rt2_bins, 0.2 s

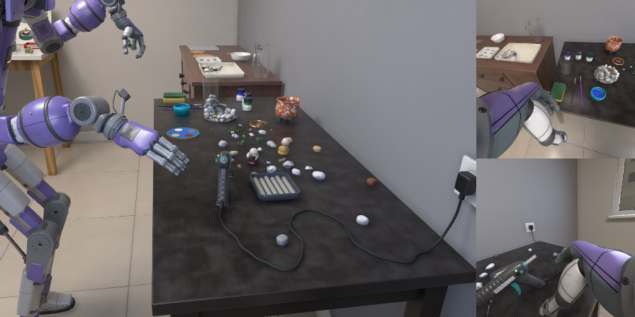R 502 -427 107, 68 12 -73, 42 -87 24, 84, tips 15 -3 124, 21 96 125, 4 97 125, -12 97 122. L 371 413 216, -8 -46 -88, -79 -51 34, 42, tips 15 -18 125, 24 -75 125, 6 -75 125, -10 -40 66. Base. Camera 484 -1350 506, 17 90 -39, 98 -17 3

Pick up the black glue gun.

0 143 125 116 123 107 112 32 128 128 128 128 128 128 128 128 128 128 128 128 128 128 128 128 128 128 144 128 128 128 128 128 128 128 128 128 128 128 128 128 128 128
